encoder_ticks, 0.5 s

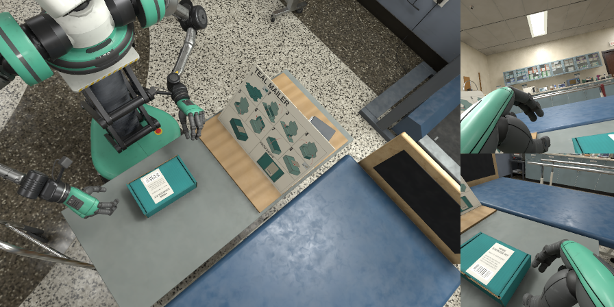R joints 10 76 -10 116 88 -43 28, 478 -255 154, -5 53 -85, 100 7 -1, 43, tips 15 18 124, 24 76 126, 6 76 125, -10 40 66, -22 39 59. L joints 3 47 -38 131 -57 -40 110, 467 90 157, 73 -42 -53, -65 -19 -74, 31, tips 15 -24 124, 23 -70 125, 6 -70 125, -10 -40 66, -22 -39 60. Torso joints 240. Base. Camera 837 -186 1141, -21 32 -92, 64 76 12
2159,2917,1934,3364,3047,1554,2370,43,15,18,124,24,76,126,6,76,125,-10,40,66,-22,39,59,2077,2583,1610,3542,1404,1590,3304,31,15,-24,124,23,-70,125,6,-70,125,-10,-40,66,-22,-39,60,240,0,0,2048

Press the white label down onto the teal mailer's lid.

2159,2917,1933,3365,3047,1554,2371,43,15,18,124,24,76,126,6,76,125,-10,40,66,-21,39,59,2092,2612,1636,3562,1467,1590,3283,47,15,-16,124,23,-77,125,6,-78,125,-10,-40,65,-21,-39,60,240,0,0,2048
